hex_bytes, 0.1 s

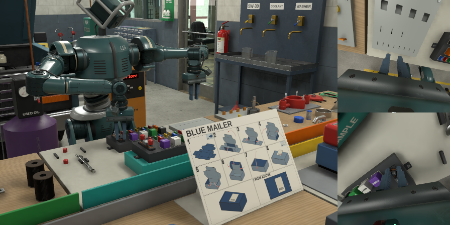R -199 524 1384, 0 100 -1, -99 0 -17, 17. L 121 433 1679, 0 100 0, -84 0 -54, 20. Base. Camera 1431, 0 29 96, 100 0 0

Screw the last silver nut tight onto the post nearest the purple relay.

8017F57FF80380254EC00800800800800800800D0F800800800
